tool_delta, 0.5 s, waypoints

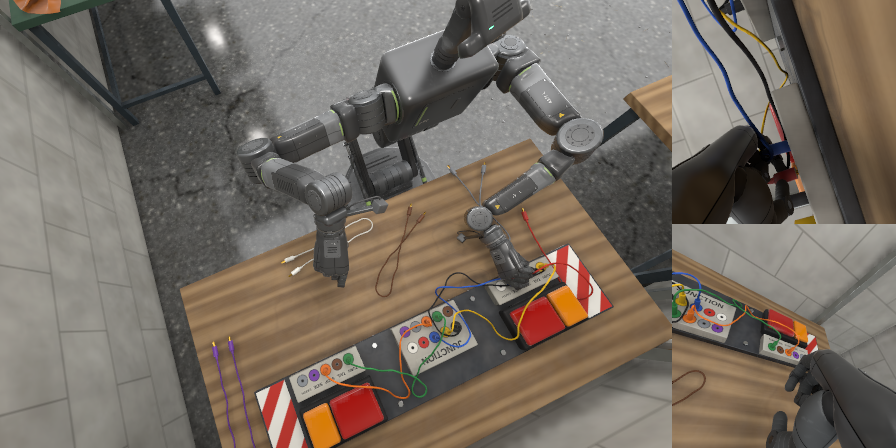R -17 739 136, 0 100 0, 2 0 -100, 15, tips 17 26 107, 17 68 108, 6 43 74, -10 40 66, -22 39 59. L 517 890 128, 91 31 -29, 25 14 96, 0, tips 14 -36 106, 18 -57 108, 7 -45 62, -10 -44 55, -22 -42 51. Base. Camera 1781, -3 95 31, 100 4 0

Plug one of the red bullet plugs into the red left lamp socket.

R500501501500500500501t500499500i500500500m500500500r500500500l500500499 L508500500500499502513t504511503i499490499m499502514r500502508l501502506 B500500500
